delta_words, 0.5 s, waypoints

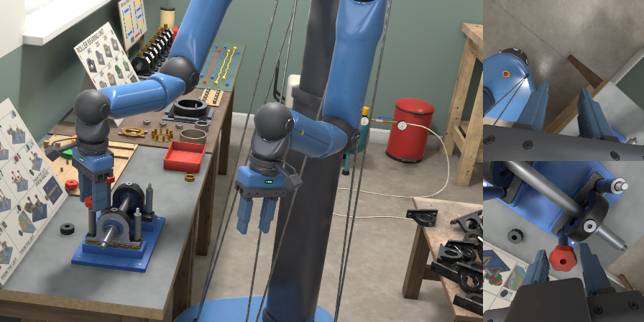R -272 702 1271, 0 100 0, 67 0 -74, 44. L 85 653 1132, -8 99 -11, -90 -12 -42, 40. Base. Camera 832, 4 41 91, 100 -9 0

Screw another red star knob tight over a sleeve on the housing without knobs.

R right 0 ccw 5 close 15 L right 0 B500500500
